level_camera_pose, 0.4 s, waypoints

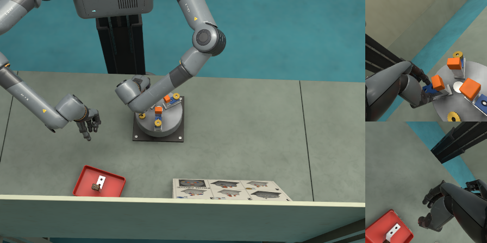R -280 1434 564, 16 85 -50, 14 48 87, 33, tips 16 22 123, 26 72 125, 6 72 124, -13 41 66. L -90 1482 757, 0 100 -3, -28 -3 -96, 10, tips 16 -28 123, 25 -63 125, 6 -45 63, -14 -43 56. Camera 1641, 4 92 40, 100 -5 0
R430858391516585450514548587033t500500500i500500500m500500500r500500500 L478871439500600497472497404010t500500500i500500500m500500500r500500500

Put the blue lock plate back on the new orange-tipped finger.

L477872439500600497472497404000t503484495i499515495
